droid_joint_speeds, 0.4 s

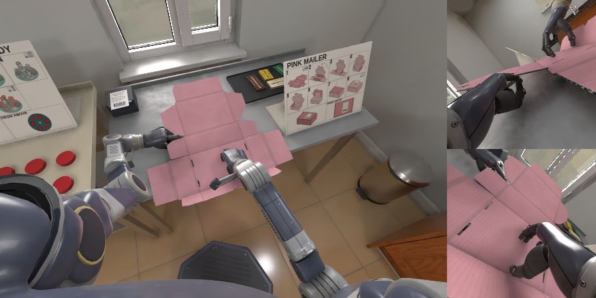R joints -4 7 -36 94 -5 -55 12, 439 55 782, 13 7 -99, 85 50 14, 64, tips 15 8 125, 23 87 125, 6 87 125, -10 40 65, -21 39 59. L joints 34 38 19 28 60 -97 -118, 522 295 758, 32 -57 -76, -37 66 -65, 0, tips 32 -78 94, 28 -108 122, 5 -40 64, -10 -38 59, -22 -38 55. Torso joints 580. Base. Head 10 57. Camera 101 14 1429, 54 10 -83, 18 -98 0

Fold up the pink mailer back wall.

[0.01, 0.42, -0.17, -0.22, 0.30, -0.53, 0.12, 0.29, 0.000, 0.000, 0.000, 0.000, 0.003, -0.001, 0.002, 0.002, 0.002, 0.000, 0.000, 0.000, 0.000, 0.000, 0.000, 0.01, 0.06, -0.01, -0.09, -0.01, -0.02, -0.01, 1.00, 0.000, 0.000, 0.000, -0.001, -0.003, -0.001, 0.000, 0.000, 0.000, 0.000, 0.000, 0.000, 0.000, 0.000, 0.000, -0.001, 0.000, 0.000, 0.000, 0.00, 0.00]
